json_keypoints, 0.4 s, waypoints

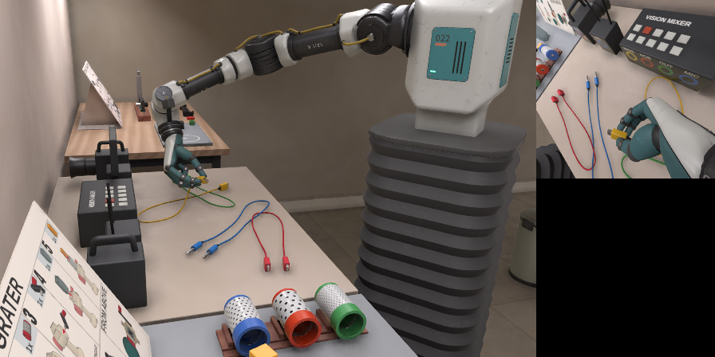R 248 -554 97, -27 81 -53, 78 -14 -61, 7, tips 15 34 124, 24 56 125, 6 56 125, -10 43 56, -22 42 51. Base. Camera 1169 239 503, -80 -50 -32, -54 84 4
{"arm": {"points": [280.7, -650.6, 159.9, 237.9, -552.0, 105.0, 258.8, -555.6, 88.7], "thumb": [15.1, 34.4, 124.0], "index": [24.0, 56.4, 124.7], "middle": [5.7, 55.9, 125.0], "ring": [-10.0, 43.0, 55.9], "little": [-21.8, 41.6, 50.9]}, "base": [0.0, 0.0, 0.000]}

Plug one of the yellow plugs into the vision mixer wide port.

{"arm": {"points": [278.2, -658.3, 142.2, 281.2, -544.9, 101.8, 292.6, -552.3, 87.1], "thumb": [16.5, 49.4, 118.1], "index": [22.4, 48.8, 121.9], "middle": [5.3, 47.9, 121.2], "ring": [-10.2, 43.3, 55.8], "little": [-21.5, 41.6, 50.9]}, "base": [-0.2, 0.0, 0.000]}
